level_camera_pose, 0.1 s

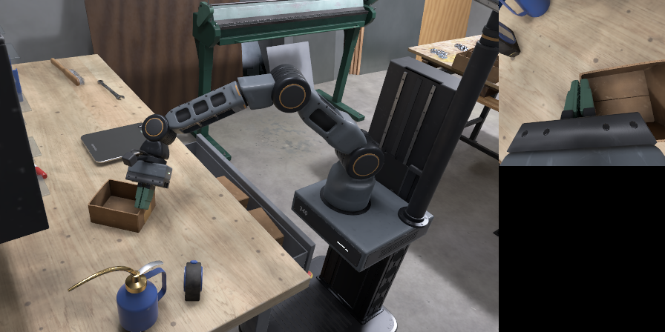R -193 694 787, -12 73 -67, -98 2 20, 2. Camera 763, 6 57 82, 99 -10 0
R452673447488573433402502520002

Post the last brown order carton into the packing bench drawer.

R453667450488578439403505525000
